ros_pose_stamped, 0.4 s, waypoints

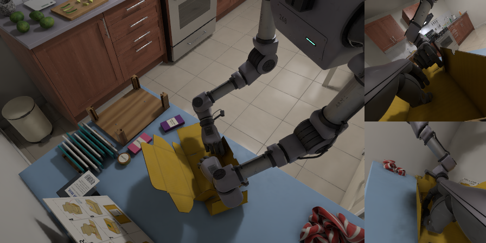R 260 -22 24, -7 53 -85, 21 84 50, 0, tips 15 41 108, 21 52 109, 5 44 68, -12 41 61, -27 39 54. L 324 22 23, 1 -41 -91, -4 91 -41, 18, tips 16 -32 124, 22 -65 125, 5 -64 125, -12 -65 122, -32 -66 110. Base. Camera 548 478 963, -16 -61 -78, -94 32 -6
right_pose: {position: {x: 0.2599, y: -0.0225, z: 0.0242}, orientation: {x: -0.093, y: -0.956, z: -0.269, w: 0.063}}
right_gripper: {position: 0.0000}
right_thumb: {thumb_x: 0.0147, thumb_y: 0.0414, thumb_z: 0.1076}
right_index: {index_x: 0.0213, index_y: 0.0518, index_z: 0.1087}
right_middle: {middle_x: 0.0050, middle_y: 0.0436, middle_z: 0.0683}
right_ring: {ring_x: -0.0115, ring_y: 0.0412, ring_z: 0.0607}
right_little: {little_x: -0.0274, little_y: 0.0387, little_z: 0.0544}
left_pose: {position: {x: 0.3240, y: 0.0221, z: 0.0233}, orientation: {x: -0.021, y: 0.977, z: -0.212, w: 0.002}}
left_gripper: {position: 0.0177}
left_thumb: {thumb_x: 0.0158, thumb_y: -0.0318, thumb_z: 0.1238}
left_index: {index_x: 0.0220, index_y: -0.0645, index_z: 0.1250}
left_middle: {middle_x: 0.0050, middle_y: -0.0644, middle_z: 0.1250}
left_ring: {ring_x: -0.0124, ring_y: -0.0652, ring_z: 0.1217}
left_little: {little_x: -0.0320, little_y: -0.0660, little_z: 0.1096}
base: {forward: 0.0000, left: 0.0000, turn_left: 0.000}

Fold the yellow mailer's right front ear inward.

right_pose: {position: {x: 0.2589, y: -0.0215, z: 0.0232}, orientation: {x: -0.093, y: -0.957, z: -0.269, w: 0.063}}
right_thumb: {thumb_x: 0.0150, thumb_y: 0.0425, thumb_z: 0.1070}
right_index: {index_x: 0.0212, index_y: 0.0499, index_z: 0.1080}
right_middle: {middle_x: 0.0050, middle_y: 0.0436, middle_z: 0.0678}
right_ring: {ring_x: -0.0115, ring_y: 0.0412, ring_z: 0.0608}
right_little: {little_x: -0.0271, little_y: 0.0388, little_z: 0.0543}
left_pose: {position: {x: 0.3219, y: 0.0216, z: 0.0135}, orientation: {x: -0.019, y: 0.977, z: -0.214, w: 0.004}}
left_gripper: {position: 0.0464}
left_thumb: {thumb_x: 0.0083, thumb_y: -0.0029, thumb_z: 0.1245}
left_index: {index_x: 0.0218, index_y: -0.0646, index_z: 0.1249}
left_middle: {middle_x: 0.0050, middle_y: -0.0645, middle_z: 0.1248}
left_ring: {ring_x: -0.0128, ring_y: -0.0658, ring_z: 0.1217}
left_little: {little_x: -0.0316, little_y: -0.0659, little_z: 0.1095}
